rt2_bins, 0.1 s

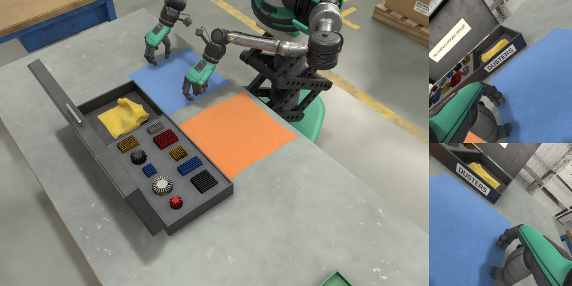R 584 -123 22, 0 1 -100, 100 0 0, 42, tips 15 19 125, 24 75 126, 7 76 125, -10 40 66, -22 39 60. L 586 120 20, 0 1 -100, -100 0 0, 42, tips 15 -18 124, 24 -75 125, 6 -75 125, -10 -40 66, -22 -39 60. Base. Camera 1173 1021 1003, -38 -52 -76, -79 61 -2

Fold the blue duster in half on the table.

0 129 128 127 128 128 128 144 128 128 128 128 128 128 128 128 128 128 128 128 128 128 128 128 128 127 128 128 128 144 128 128 128 128 128 128 128 128 128 128 128 128 128 128 128 128 128 128
